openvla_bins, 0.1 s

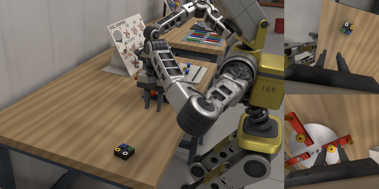R 33 -96 1447, -5 89 45, -83 -29 47, 35. L 38 42 1020, -5 89 45, -93 -21 31, 33. Base. Camera 662, 5 -89 -45

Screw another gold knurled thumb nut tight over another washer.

128 128 128 128 128 128 95 128 128 128 128 128 128 76 128 128 128
